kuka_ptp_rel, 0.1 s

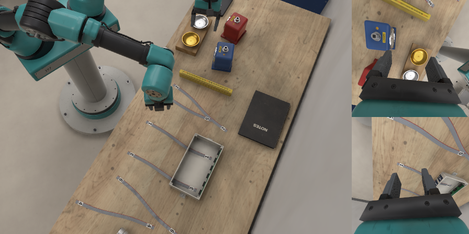R joints -30 58 64 -14 71 -108, 701 76 136, -7 5 -100, 58 82 0, 50. L joints 13 17 104 4 45 -70, 552 415 173, 24 -32 -91, -79 -61 1, 80. Camera 1109 -176 1144, -30 24 -92, 63 78 0

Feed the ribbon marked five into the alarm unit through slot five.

R: PTP_REL {A1 -1.27, A2 -0.58, A3 2.41, A4 -0.40, A5 -1.35, A6 -7.75}
